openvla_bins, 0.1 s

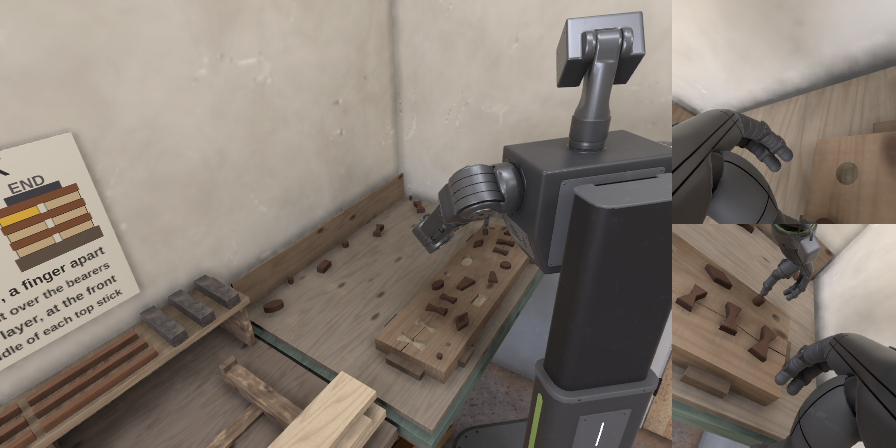R 722 1 1264, 9 86 51, -57 -37 73, 50, tips 13 8 104, 20 70 105, 5 71 106, -9 34 56, -18 33 50. L 531 -10 1460, 12 84 53, 0 54 -84, 50, tips 13 -7 105, 20 -70 105, 5 -70 105, -8 -33 55, -18 -33 50. Base. Camera 837, -11 -87 -47

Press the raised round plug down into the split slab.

128 128 128 128 128 128 160 128 128 128 128 128 128 128 128 128 128 128 128 128 128 128 128 132 129 128 128 128 159 128 128 128 128 128 128 128 128 128 128 128 128 128 128 128 128 128 128
